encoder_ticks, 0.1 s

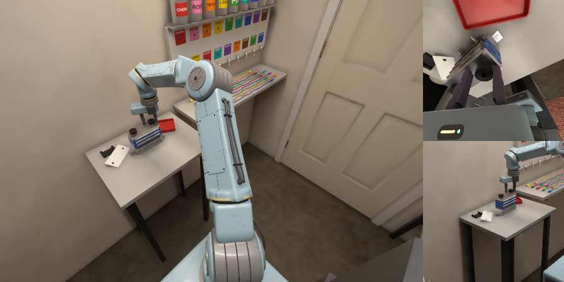R joints 40 50 47 75 -61 83 -167, 645 -157 123, 0 0 -100, -46 -89 0, 38. Torso joints 463. Base. Camera -1 128 635, 52 -50 -69, -70 -72 0
2498,2615,2588,2907,1354,2996,148,38,463,0,0,2048

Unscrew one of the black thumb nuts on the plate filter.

2489,2596,2556,2924,1391,2972,360,38,463,0,0,2048
